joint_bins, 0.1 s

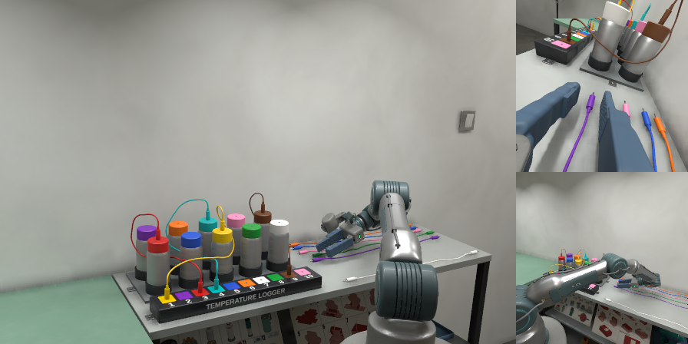R joints 50 70 50 52 106 44, 569 -342 43, 23 90 -37, 97 -23 5, 36. Torso joints 18. Base. Camera -544 979 691, 72 -66 -22, -67 -74 3

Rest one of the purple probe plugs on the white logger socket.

127 126 136 127 124 124 58 128 128 128 128
